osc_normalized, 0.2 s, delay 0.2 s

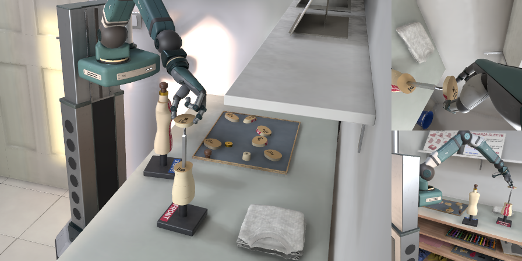R 728 -289 345, 20 -59 -78, 96 29 3, 33, tips 15 13 124, 16 78 125, 6 43 69. Base. Camera 1542 -1178 861, -60 68 -42, 74 67 3

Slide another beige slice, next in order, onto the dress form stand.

[-0.002, 0.002, -0.046, -0.004, 0.000, -0.005, 0.62, 0.000, 0.000, 0.000, 0.000, 0.000, 0.000, 0.000, 0.000, 0.000, 0.000, 0.000, 0.000]
